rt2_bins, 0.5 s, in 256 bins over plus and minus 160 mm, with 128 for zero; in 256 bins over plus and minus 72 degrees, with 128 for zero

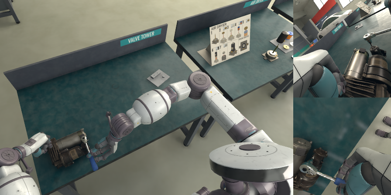R 623 374 131, 10 94 -32, -19 -30 -94, 12, tips 21 41 153, 34 71 154, 9 76 154. L 812 538 97, 12 -16 -98, -55 81 -20, 0, tips 30 -54 100, 25 -63 154, 8 -54 93. Base. Camera 209 401 1134, 45 -37 -81, -58 -81 5

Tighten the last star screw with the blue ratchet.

0 147 168 124 128 130 76 255 128 128 128 128 128 128 128 128 128 128 128 128 128 128 128 255 128 128 128 128 128 128 128 128 128 128 128 128
